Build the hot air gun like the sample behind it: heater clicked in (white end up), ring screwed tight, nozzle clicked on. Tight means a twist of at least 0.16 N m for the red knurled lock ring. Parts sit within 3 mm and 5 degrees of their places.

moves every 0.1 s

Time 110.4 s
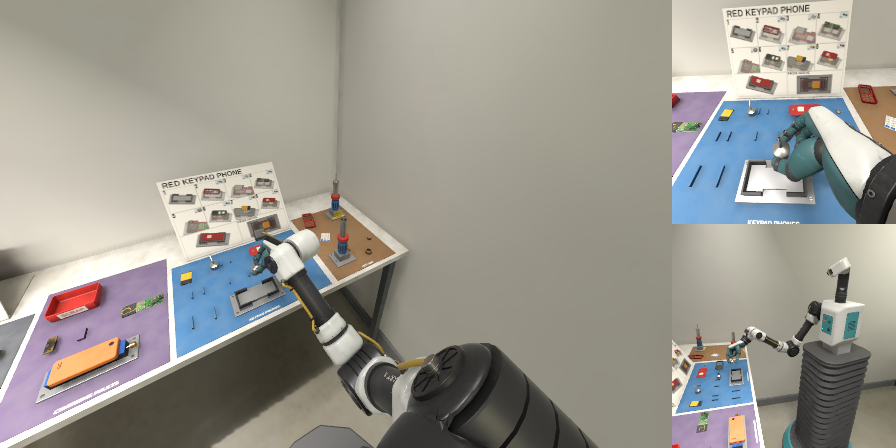C536 R440629372440578482472501596012t515527624i515564625m506544564r490541557l479540552e519628297 E457535

R543476516500525500500
R543477516500525500500t502520494m500501500r500502499l500501499
R544478517500526500500
R544479517500526499500
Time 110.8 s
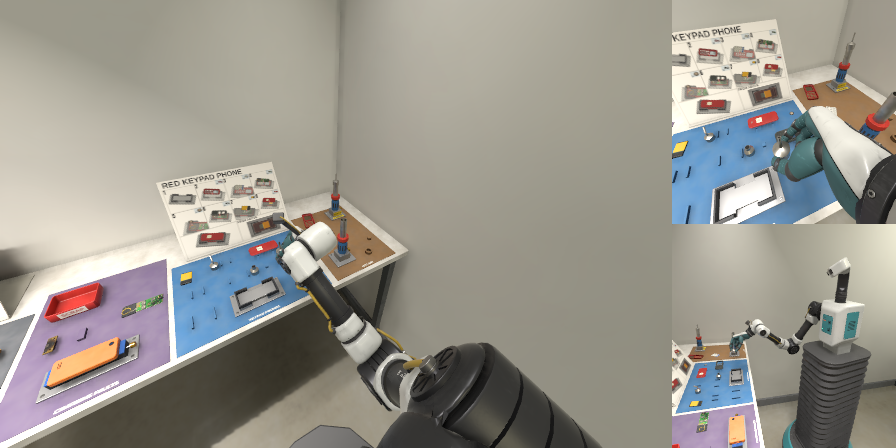C536 R461618381437577508514501599013t515527624i515564625m507545563r490543556l478542551e529627300 E457535

R544480517500526499500
R543481517499526499500
R543482517500526500500
R544483518500526500500
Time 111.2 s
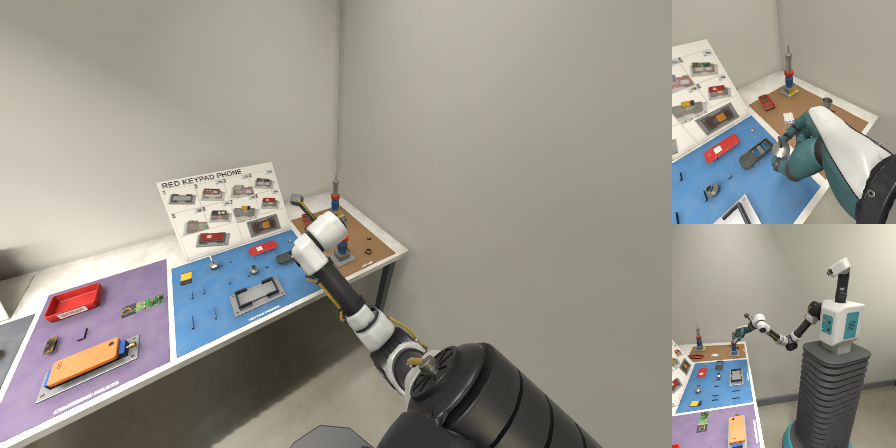C536 R480611390445577531550501587013t515527624i515564625m507545563r490543556l478542551e536624305 E457535

R545485518500526499500
R545486518500526499500
R544489518500525499500
R538492516500522500500
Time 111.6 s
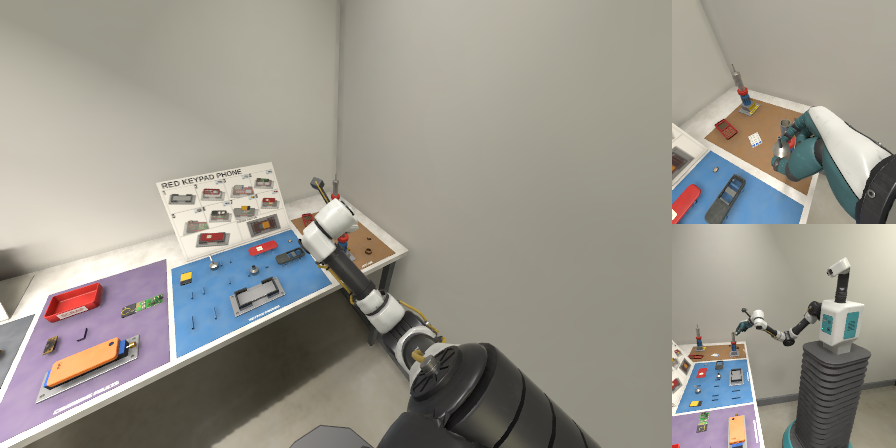C536 R498606397458578547575501566013t515527624i515564625m507545563r490543556l478542551e542618312 E457535

R530495512500518500500
R521497508500512499500
R513497505500508499500
R507497502500505500500
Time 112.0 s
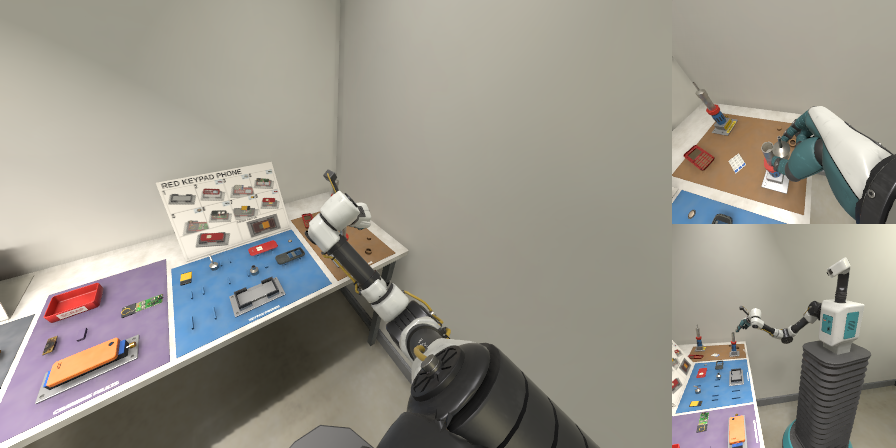C536 R511605403471578556589501545013t515527624i515564625m507545563r490543556l478542551e544615315 E457535

hold
hold
R500499499
hold
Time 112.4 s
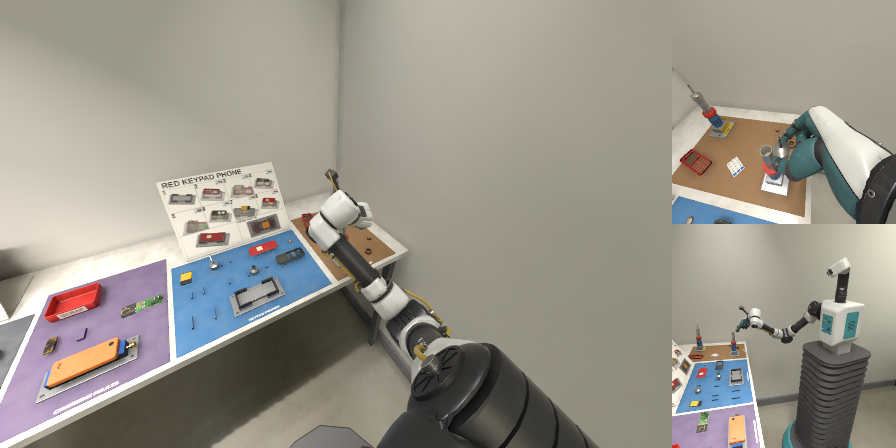C536 R512605404472578556590501544013t515527624i515564625m507545563r490543556l478542551e544614315 E457535

hold
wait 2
R498498501
R496498504
R495498509500500499500
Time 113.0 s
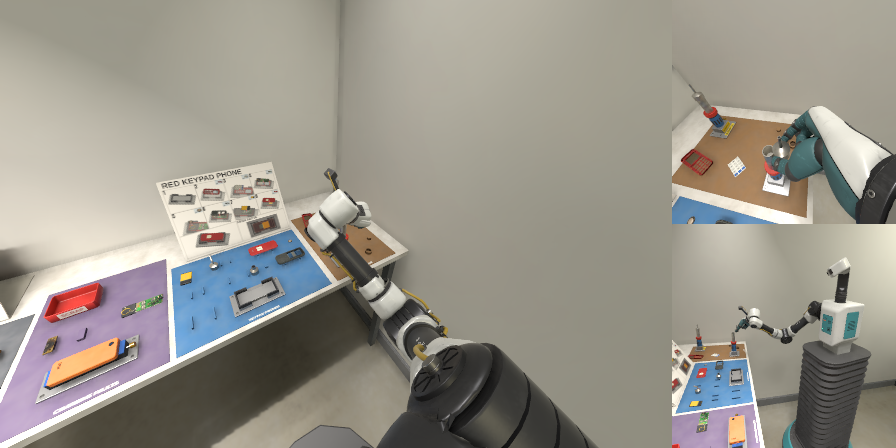C536 R511605405472578556590501544013t515527624i515564625m507545563r490543556l478542551e542614316 E457535

R494499512
R494499511
R494499509501500500500
R497499505
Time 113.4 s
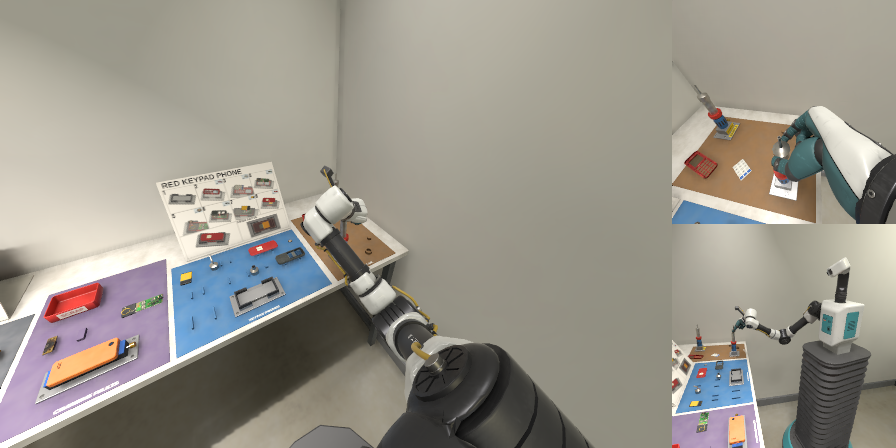C536 R509605410472578556590500544013t515527624i515564625m507545563r490543556l478542551e537614317 E457535

R498500502
R499501500
R500502499
R500505499
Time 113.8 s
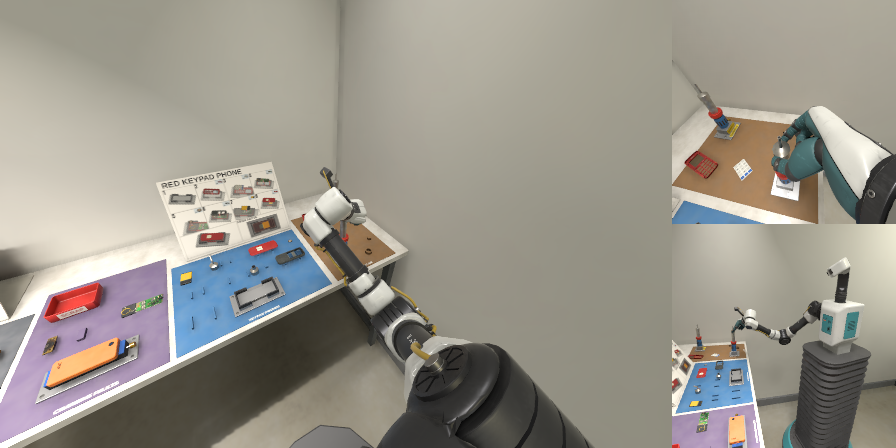C536 R508607411472578556590500544013t515527624i515564625m507545563r490543556l478542551e536614317 E457535

R500507499
R500505498
R500500498
hold
hold
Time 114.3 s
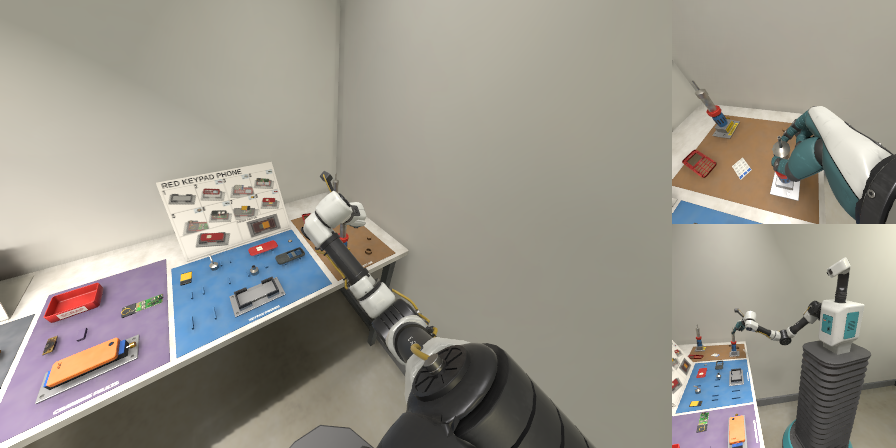C536 R508609411472578556590500544013t515527624i515564625m507545563r490543556l478542551e536615316 E457535

hold
R500501499
R500504499
R500504498
hold
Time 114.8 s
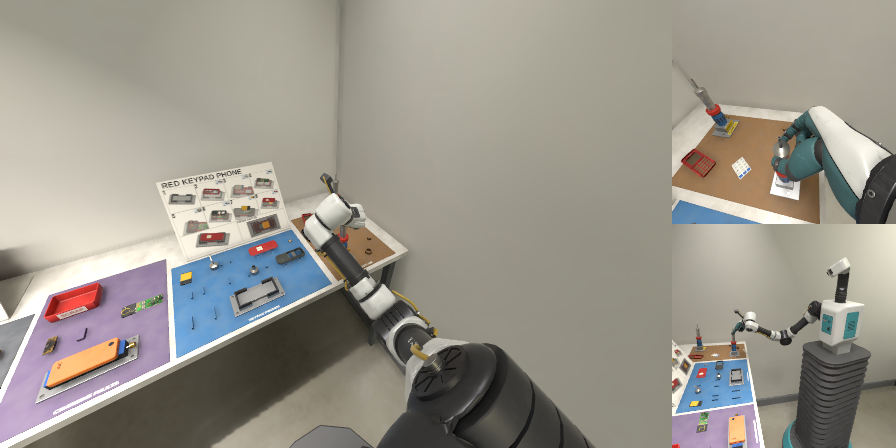C536 R508611411472578556590500544013t515527624i515564625m507545563r490543556l478542551e537616315 E457535

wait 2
Rt501510497i502490497
Rt499500500i500499500
Rt500498500i500502500
Rt500496500i500504500
Rt500494500i500508500m500500502r500499502l500499501
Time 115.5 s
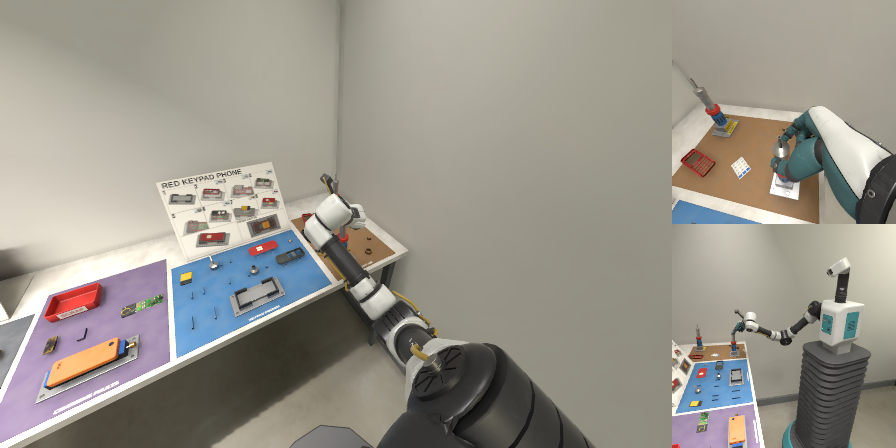C536 R508611411472578556590500544017t515524624i515566626m507545563r490543556l478542551e537616315 E457535

Rt500494500m500498506r500497503l501497503
Rt500498500m500498507r500498506l500499504
Rt500501500i500501500m500499508r500499504l501498504
Rr500500503l501499506
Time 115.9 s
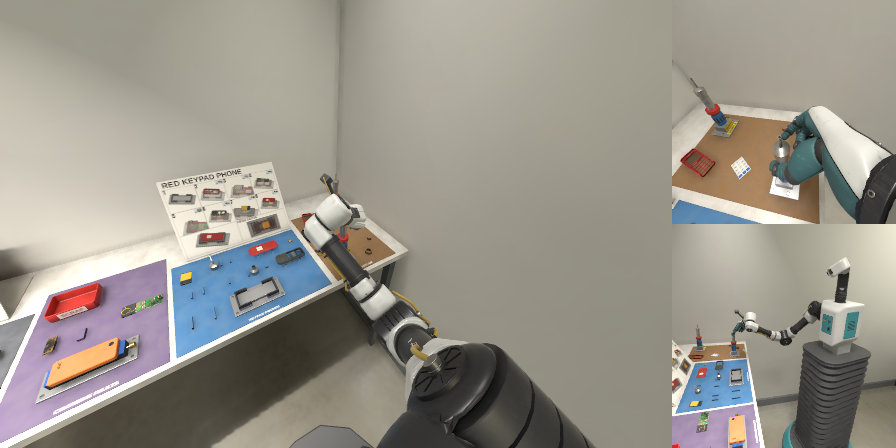C536 R508611411472578556590500544023t515520624i515573626m507543570r490540561l478540555e537616315 E457535

Rm500500504r500500502l501499504
R500494498r500500502
R500489498r500500502l500500501
R500486497r500500502l500500501
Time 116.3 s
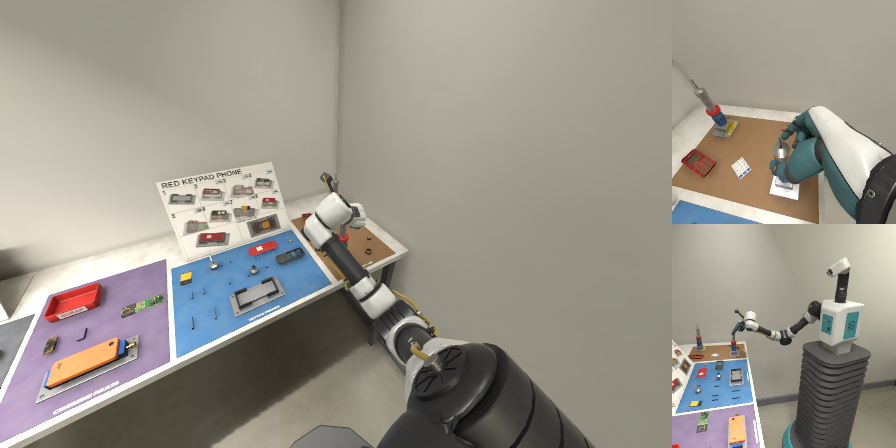C536 R508609411472578556590500544022t516521624i515573626m507543574r490540564l479539559e537615316 E457535

R499486497r500500502
R499489497r500500502
hold
hold
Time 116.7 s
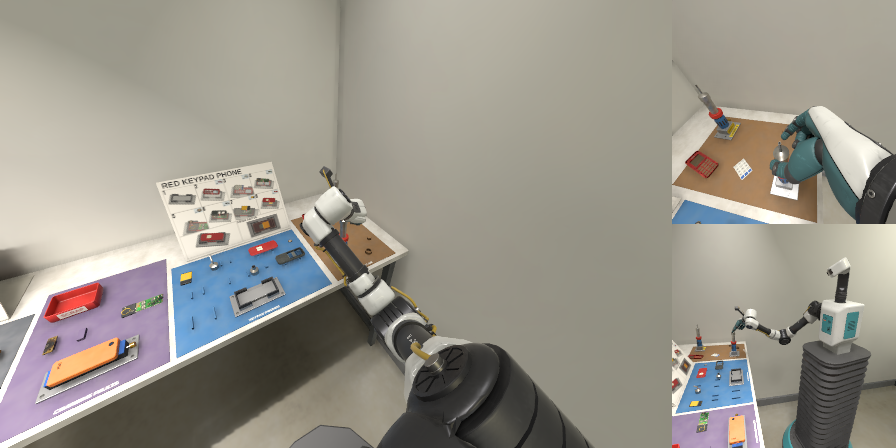C536 R508606410472578556590500544022t516521624i515573626m507543574r490540566l479539559e536614317 E457535

R500498499
hold
Rt499511500i500487500
hold
Rt500505500i500496499
Rt501511497i502488496m500500499r500500499l500500499
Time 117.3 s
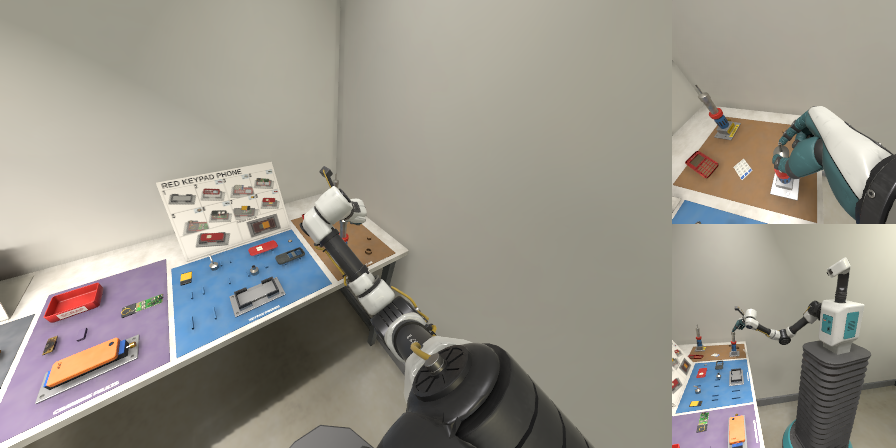C536 R508605410472578556590500544008t515530624i515562626m507543574r490540566l479539559e536614317 E457535

Rt500502500i500498500m499500500r499500500l501500500
Rr500500501
Rt500502500i500499500r500500501
Rt502516495i503484494m500500498r500500497l500500498
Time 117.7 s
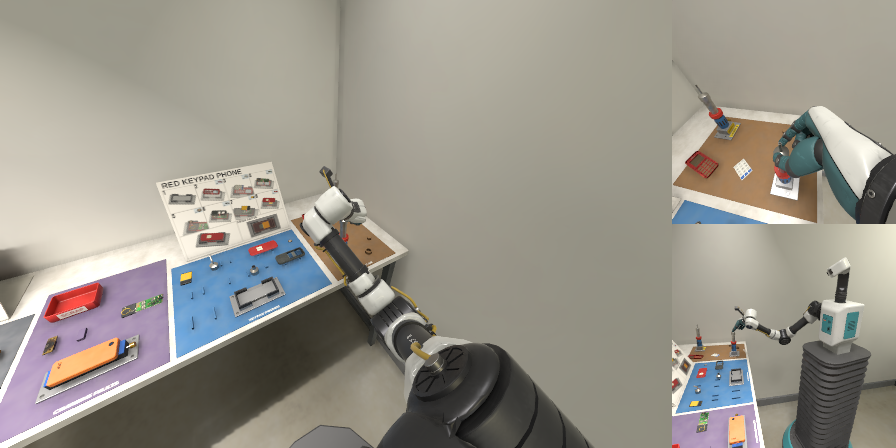C536 R508605410472578556590500544003t515533624i516559625m506543574r490540566l479539559e536614317 E457535

R500500498t500500501i500501500m501500500r500500499l499500500
R500503498i499506502l500500501
R500505499t499494502i498508502r500500502
R500505499i499504501m500500501r500500501
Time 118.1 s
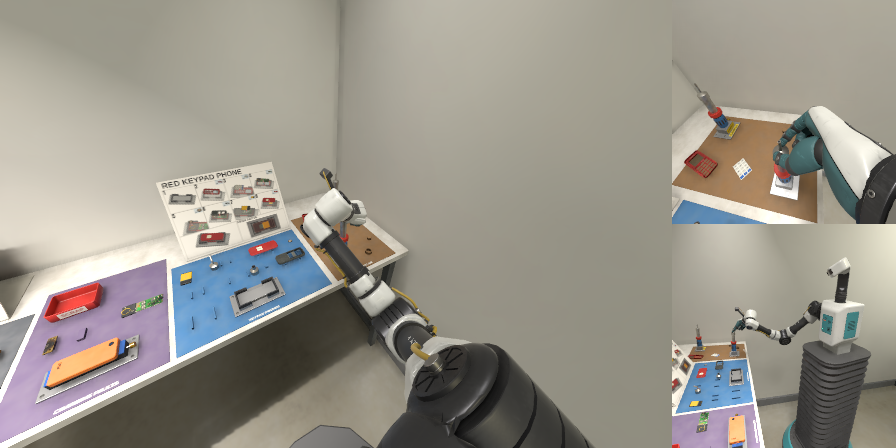C536 R508607410472578557590500544003t515534625i516559625m507543574r490540566l479539560e536615317 E457535

R500507499
R500508499
R500510499
R499513499
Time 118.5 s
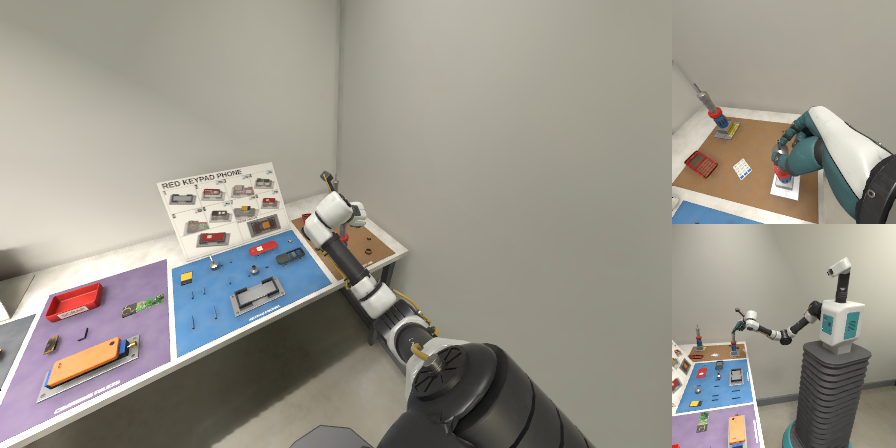C536 R508608411472577558590500544004t518533625i516561626m507543574r490540566l479539560e537615316 E457535

R499514500t496500499
hold
Rt494500499
Rt493500500
Rt496502499i500497499l500500499
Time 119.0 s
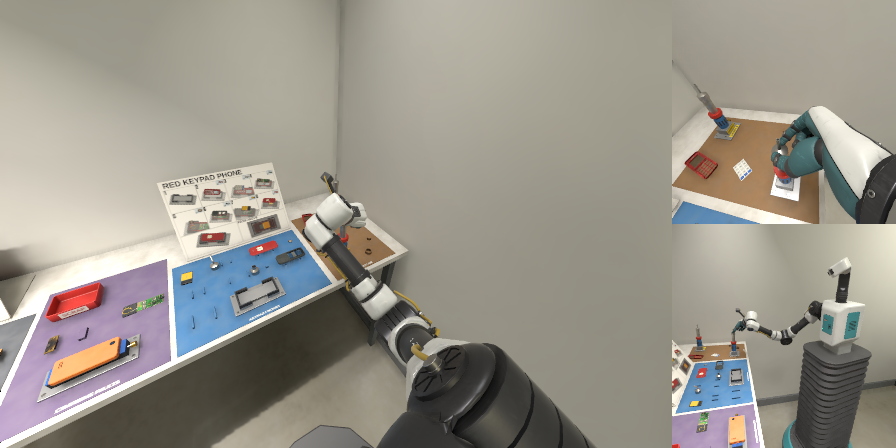C536 R509608411472576558590499544005t518532624i516561625m507543574r490540566l479539560e538616317 E457535

Rt497507498i500492498m500500498r500500498l500500498
Rt498512496i501488496m500500497r500500497l501500497
R498513500t498517495i502484494m500500497r500500497
R498515500t498515496i502486495m500500497r500500497l501501497
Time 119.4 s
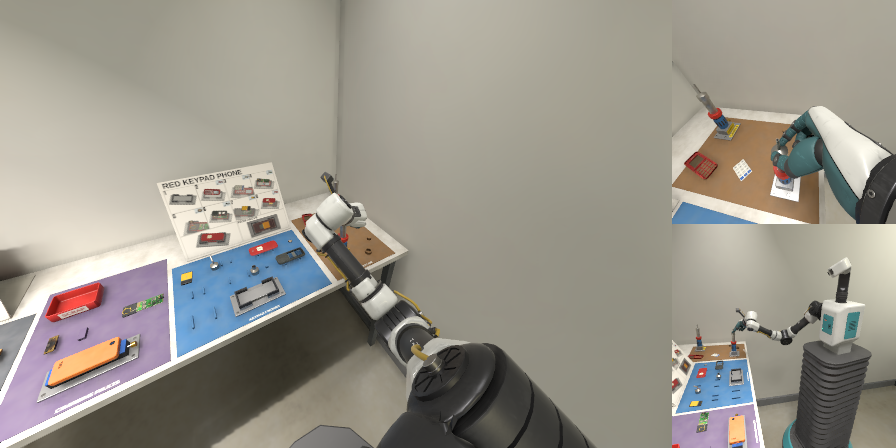C536 R509608411472576558590499544004t519532624i516559625m507543572r490540563l479539557e538616316 E457535

Rt497511497i501490497m500500497r500500497
R498515500m500500497r500500497l500500498
Rt496509497i500492497m500500497r500500497l500500498
Rt496506499i500495499m500500497r500501498l500501498
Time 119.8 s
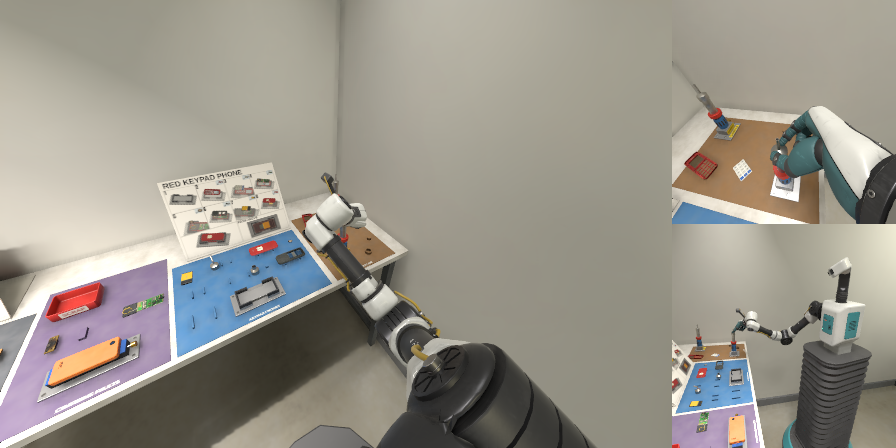C536 R509609411472576559590499544004t520533624i516559625m507543568r490540560l479540554e538616316 E457535

Rl500501499
Rm500501500r500501501l500500501
Rm500500501
R497511500t495505499i500496499m500500502
R497502500t495498500i499503500m500499503r500500502l500500502
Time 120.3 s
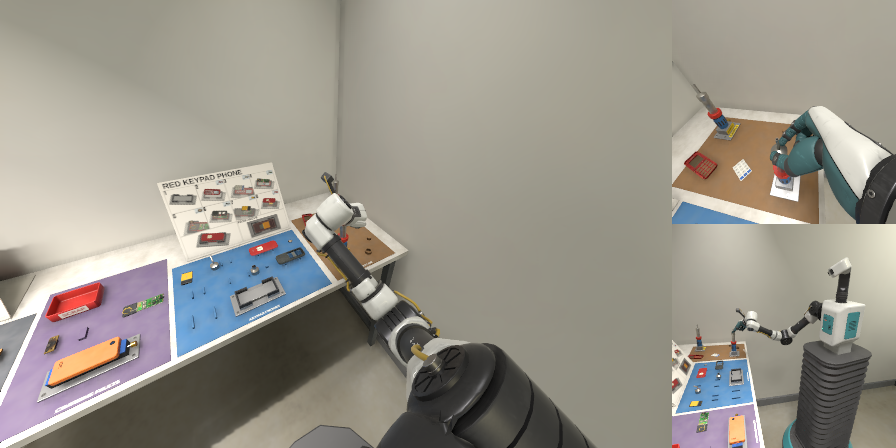C536 R509608411472576558590499544004t520533624i517559625m507544568r490541560l478540555e538616317 E457535

R497497500t495491500i499510500m499500505r500500504l500500503
R498494500t496489500i499513500m499500505l500500503
R499498499t497488500i499513500m500500504r499500503
R499506498t498494500i499506500m500500502l500500502
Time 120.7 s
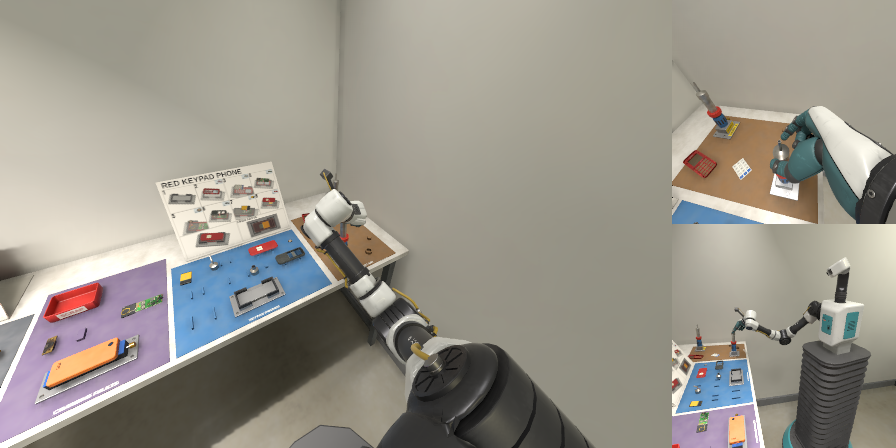C536 R508608410472578556590500544022t515521624i515573625m506543574r490541564l478540558e537615316 E457535

R499511497t499498500i499501500r500500502
hold
Rt500501500r500499501l501499501
hold
R500498499
Rt500505500i500496500
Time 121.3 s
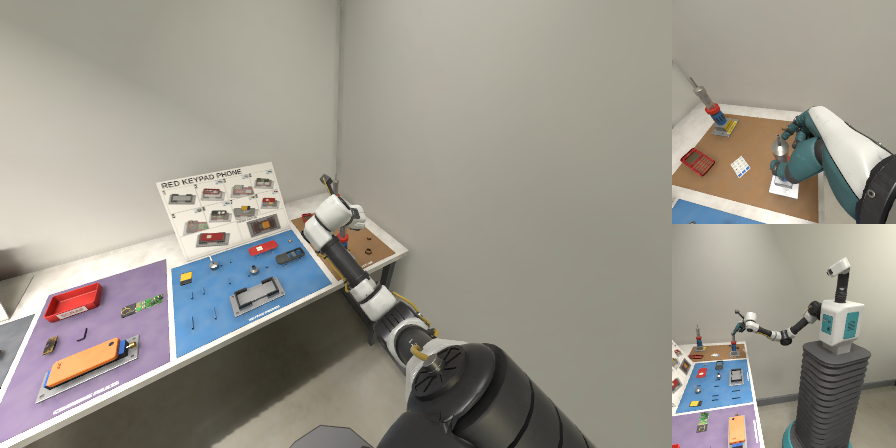C536 R508611410472578556590500544023t515521624i515573625m506543574r490540566l479539560e537616315 E457535

hold
Rt500505500i500496500
Rt500504500i500496500
Rt500504500i500496500
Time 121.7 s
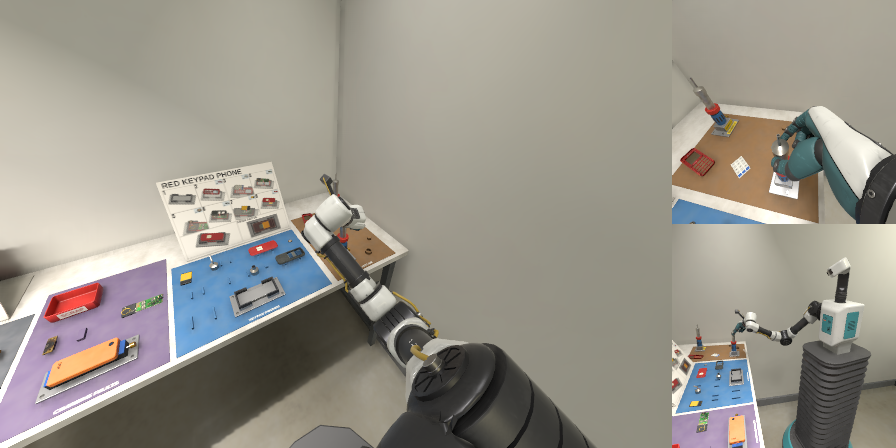C536 R508611410472578556590500544015t515526624i515569625m506543574r490540566l479539560e537616315 E457535

Rt500504500i500496500
Rt500501500i500499500
Rt501510497i501491497m500500499r500500499l500500499
Rt502519494i503481494m500500497r500500497l501500497
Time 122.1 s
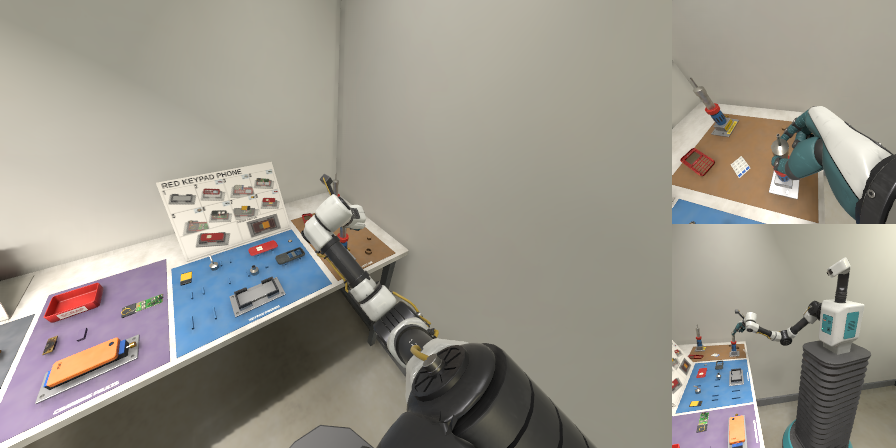C536 R508611410472578556590500544012t515528624i515567625m506543573r490540566l479539559e537616315 E457535

Rt503526491i504476491
R500497499m500500497r500500497
R500496498i503476492m500500497r500500497l501500497
R500496498m500500497
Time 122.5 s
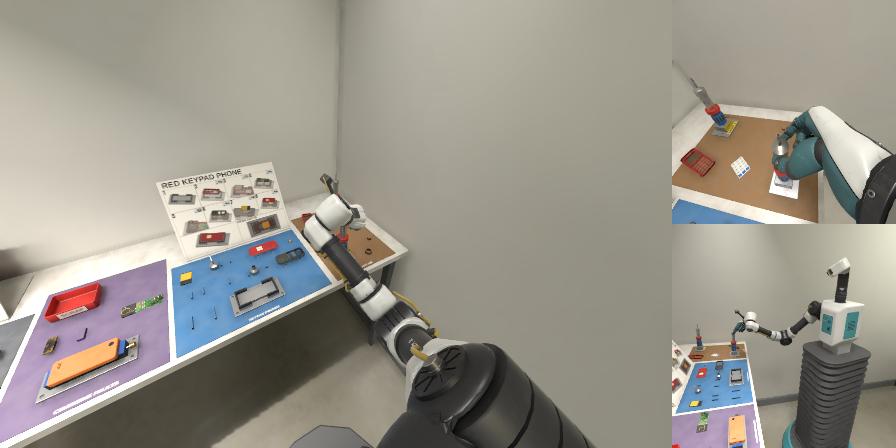C536 R508611410472578556590500544011t515529624i516566625m506543570r490540562l479539556e537616315 E457535

Rm500500497r500500497
Rm500500497r500501497l500500498
hold
Rt502524491m500500497r500501497l500501498
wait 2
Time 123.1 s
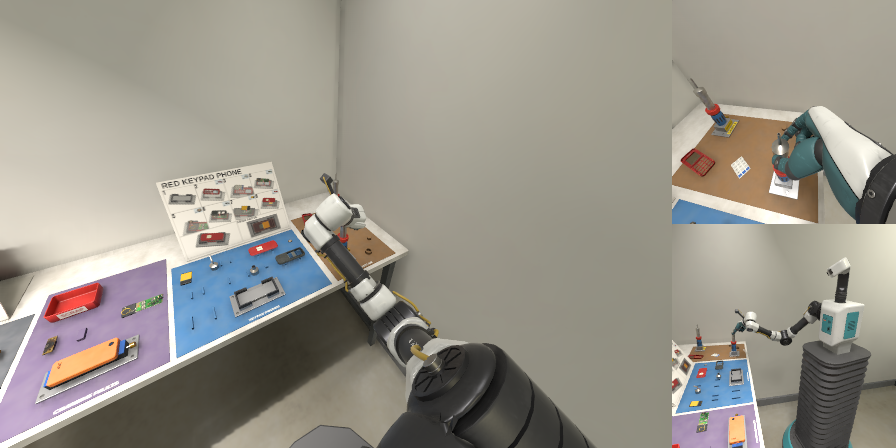C536 R508610410472578556590500544011t515529624i515566625m506543564r490541557l479540552e537616315 E457535

R500499499t501512497i502488497
R500500499t500499500i500499500m500500501r500500501l500499501
Rt500498500i500502500
R500498498t500496500i500504500
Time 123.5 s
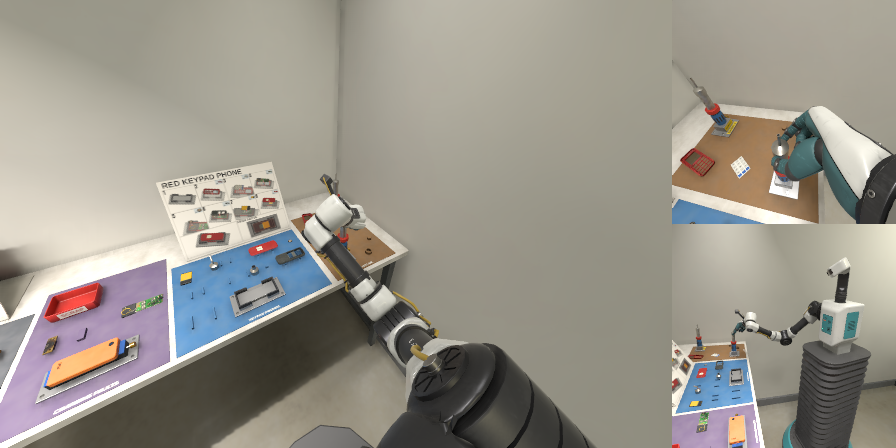C536 R508611410472578556590500544015t515526624i515568625m506543565r490540558l478539553e537616315 E457535

R500492498t500494500i500506500m500500502r500500502l500500502
R500487498t500494500i500506500m500500506r500499503l500500503
R499485499t500496500i500502500m500500506r500500506
R499487499t500499500m500500506
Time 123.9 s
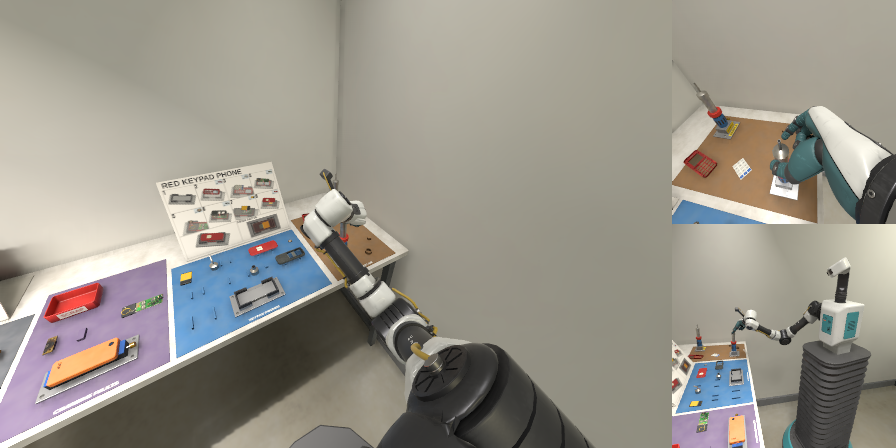C536 R508607410472578556590500544023t515521624i515574625m506543570r490540562l478539556e536615316 E457535

Rm500500504l501500502
R500496498r500500502
hold
Rl500500502
R500498499t500506500i500494500l500500502
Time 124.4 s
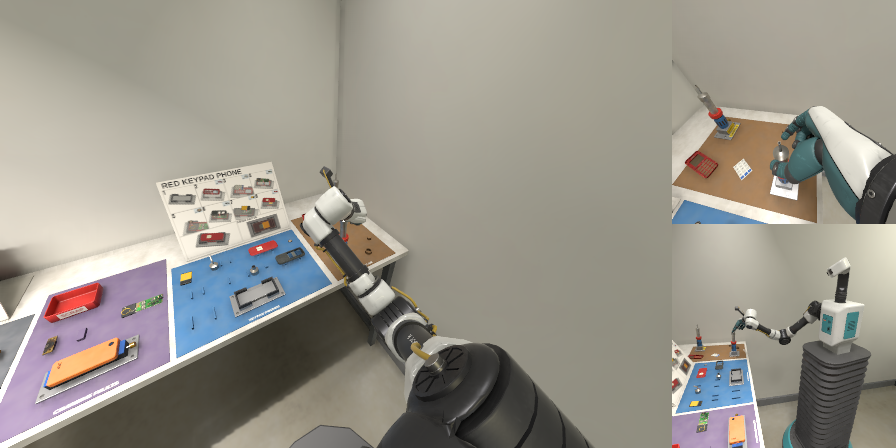C536 R508606410472578556590500544022t515521624i515573625m506543574r490540566l479539558e536614317 E457535

Rt500512500i501488500
Rt500509500i501491500
Rt501510498i502490498m500501499r500500499l500500499
Rt500502500i500497500m500501501r500500501l500500501
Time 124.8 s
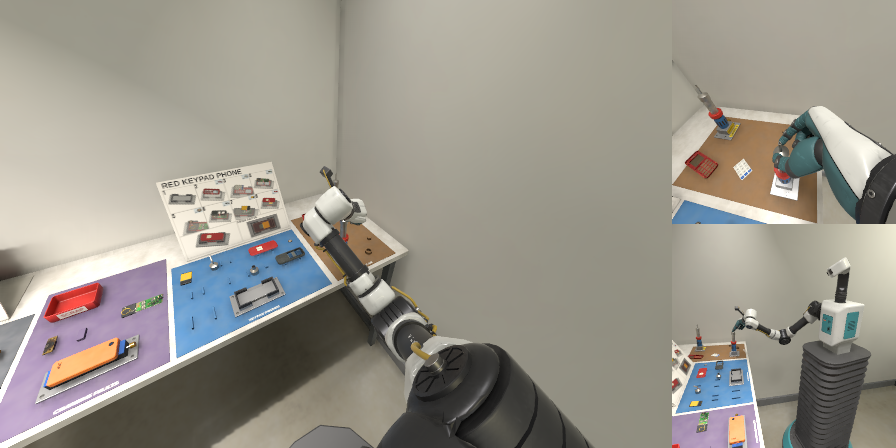C536 R508605410472578556590500544004t516533624i516560625m506543573r490540565l479539559e536614317 E457535

Rt501508497i501490497m500500499r500500499l500500499
Rt502520493i503479492m500500497r500500498l500501498
Rt500501500i500498500m500500501r499500500l501500500
Rt500507498i501494498m500500499r500501499l500500499
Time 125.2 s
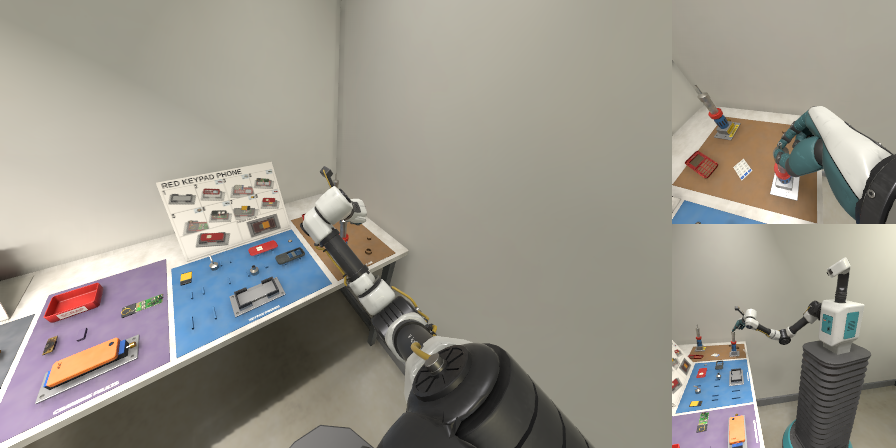C536 R508605410472578556590500544000t516537623i517555624m507544573r490540565l479539558e536614317 E457535

Rt501510497i502490496m500500497r500500497l500500498
Rt501507498i501493497m500500497r500500497l501500497
R500501498t500505499i500495499m500500497r500500497l501501497
R500504498t500502500i499498500m500500497r500500497l501501498
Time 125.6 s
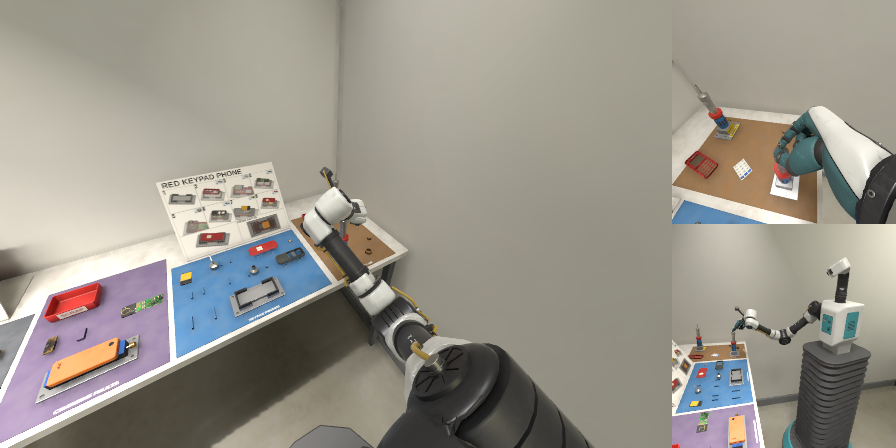C536 R508606410472578557590500544000t516538623i517554624m507544570r490540562l479539556e536614317 E457535

R500506499t499500500i500499500l500500498
R499507499t500499500i500501500m500500497r500501498l500501498
R499510499t500498500i500502500m500500499l500501499
R499513499t499498501i499503501m500500501r500501501l500500501
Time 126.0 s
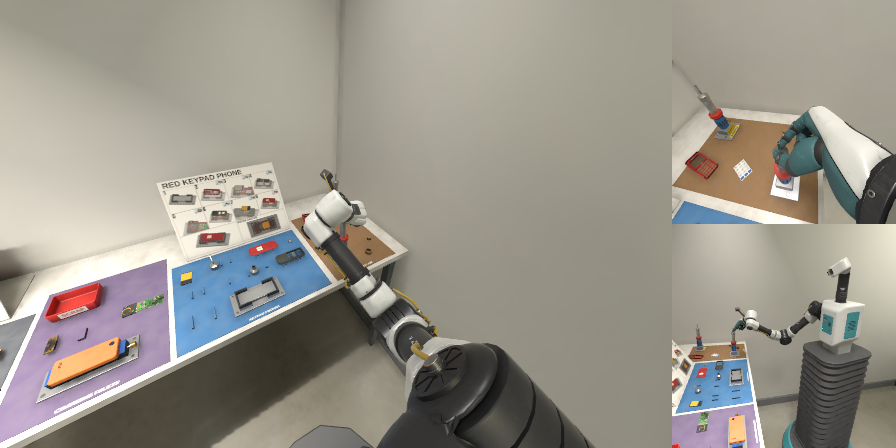C536 R508607411472577558590500544000t517536623i517554623m507544566r490541559l479541553e537615317 E457535

R499515500m500500503r500500502l500499502
R498517500r500500503l500499503
R498517500i499501500
R498517500497500499500m500500501
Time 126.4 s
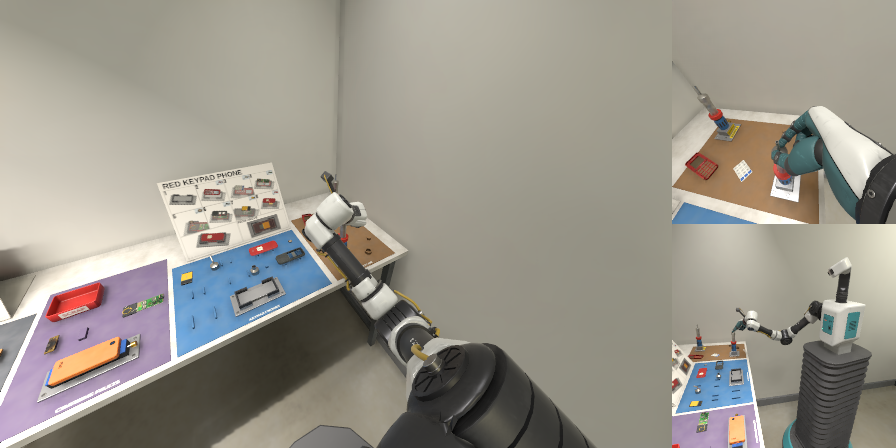C536 R509607411472576559590499544001t519535624i517556624m507544569r490541562l478540556e538616317 E457535

Ri499502501m500500501
Rt496500500m500500502r500500501l500500501
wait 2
R497517501r500499501
R497518501t496499500i499503501m500500501l501500501
hold
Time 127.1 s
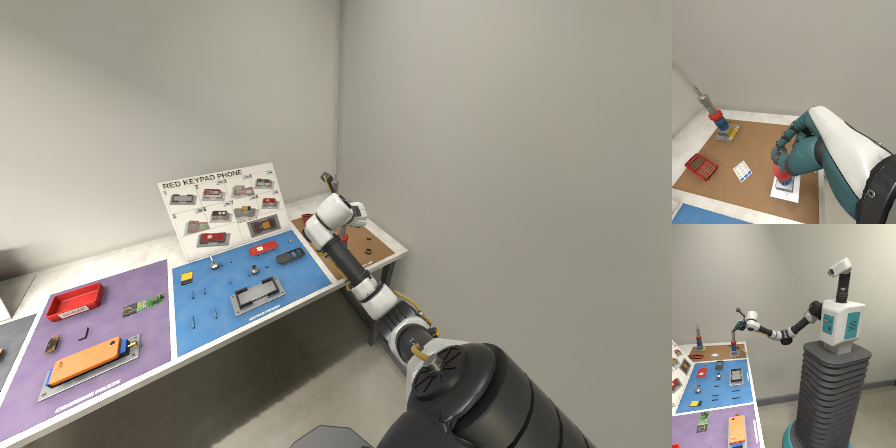C536 R509607411473576559590498544001t519534624i517556624m507544571r490541564l478540557e538616317 E457535

hold
Ri498504501r500500501
hold
Rm500500501
hold
R497516501
R497510501t495497500i498506501l500500501
R497502501t496491500i498512501m500500501r500500501
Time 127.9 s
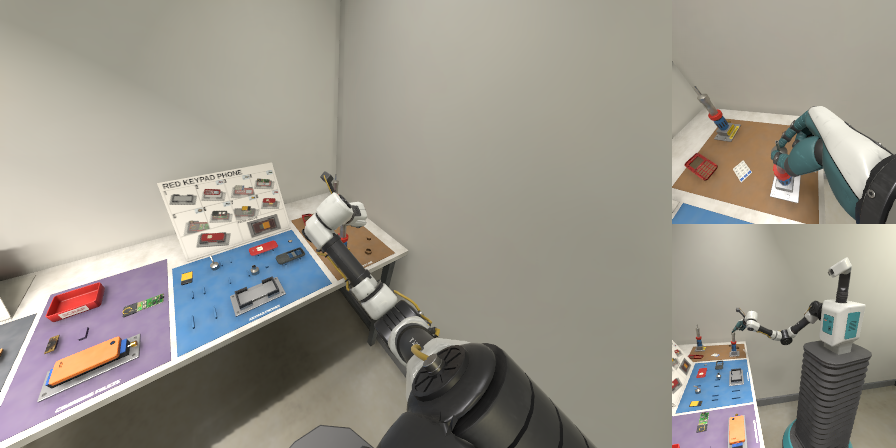C536 R509607411473576559590499544001t519534624i517556624m507544573r491540565l479540558e537615317 E457535

R497498500t496487500i498516501
R498496499t498489500i499514501l500499501
R499501498t499493500
R499509497i500502500
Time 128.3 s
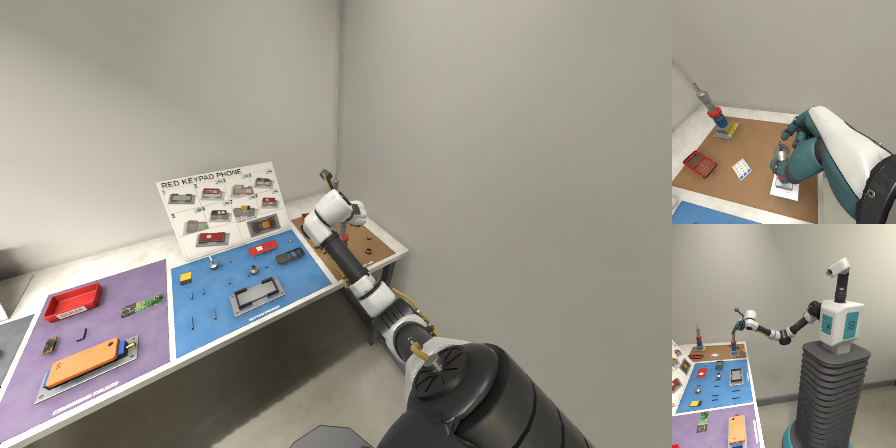C536 R508607410473578557590500544021t515522624i515572625m507544574r491540566l479539559e536615316 E457535

R500509497t500499500
hold
hold
hold
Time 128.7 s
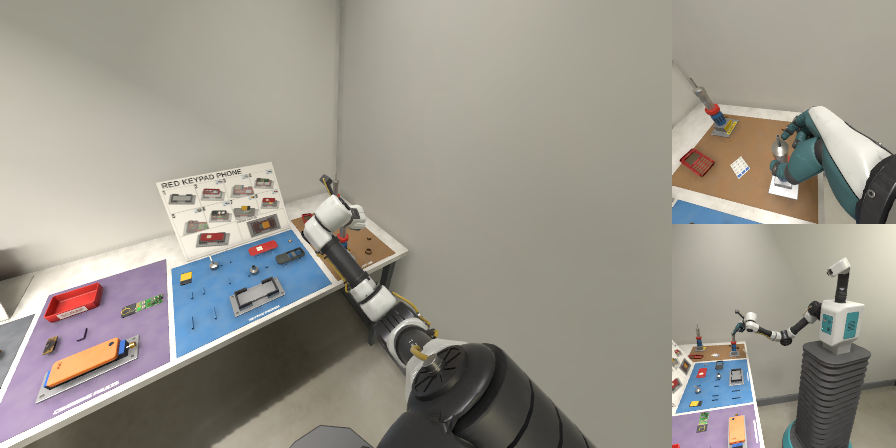C536 R508611410473578557590500544023t515520624i515573625m507544574r491540566l479539560e537616315 E457535

Rt500505500i500496500
hold
Ri500496500
Rt500503500i500496500
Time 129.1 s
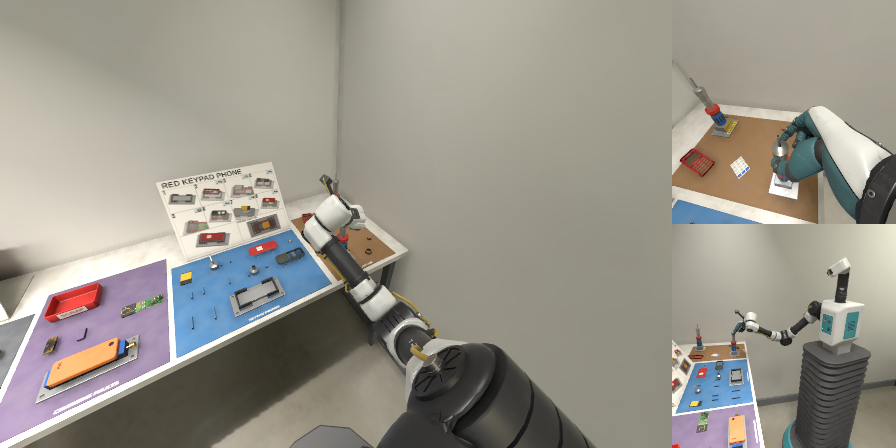C536 R508611410473578557590500544016t515525624i515569625m507544574r491540566l479539560e537616315 E457535

Rt500503500i500496500
Rt500503500i500496500
Rt499500500i500499500
Rt500509498i501490497m500500499r499500499l500501499
Rt502519495i503481494m500500497r500500497l501500497
Rt503525492i504476491
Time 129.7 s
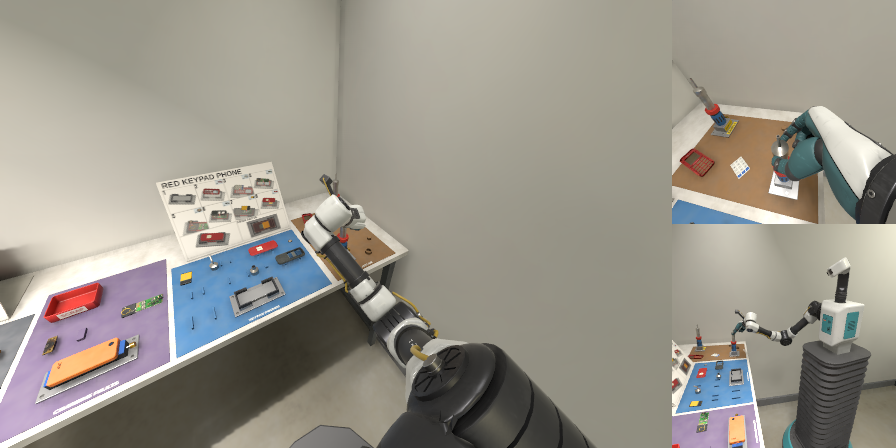C536 R508611410473578557590500544013t515527624i516565625m507544573r490540565l479539559e537616315 E457535

Rm500500497r500500497l501500497
R499497499t503524492i503476491m500500497r500500497l501500497
R499495499m500500497
Rm500500497r500500497l500500498
